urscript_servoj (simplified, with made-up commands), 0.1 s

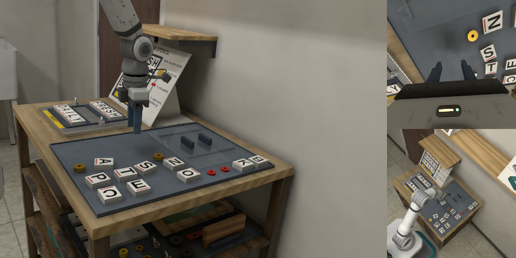R joints -6 33 115 1 31 19, 533 56 90, 0 1 -100, -23 -97 -1, 48. Torso joints 546. Base. Camera 72 -747 434, 61 71 -35, 78 -62 9
servoj([-0.1132, 0.5808, 2.0149, 0.0166, 0.5416, 0.3335])
rq_move(144)
set_torso([0.546])
set_base([0.000, 0.000, 0.0000])

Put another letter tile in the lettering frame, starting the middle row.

servoj([0.0077, 0.5582, 2.0738, 0.0018, 0.5084, -0.0974])
set_base([0.000, 0.000, 0.0001])
